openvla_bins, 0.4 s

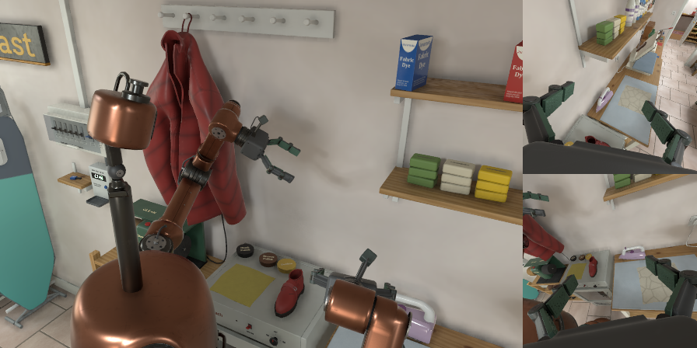R 214 248 1018, 24 8 97, 95 17 -25, 138. L 110 -25 1402, 87 48 14, -19 58 -79, 138. Camera 1181, -2 -90 -43

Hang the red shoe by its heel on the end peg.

128 128 128 128 128 128 255 132 156 131 124 59 132 255
